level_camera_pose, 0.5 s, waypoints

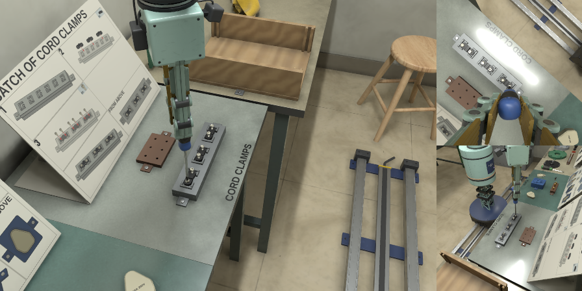R -71 516 574, 1 100 0, 28 -1 -96, 32. Camera 726, 0 71 70, 100 0 0
R482629393501600500528499404032

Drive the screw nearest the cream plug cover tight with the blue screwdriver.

R483630394500600500449500414000
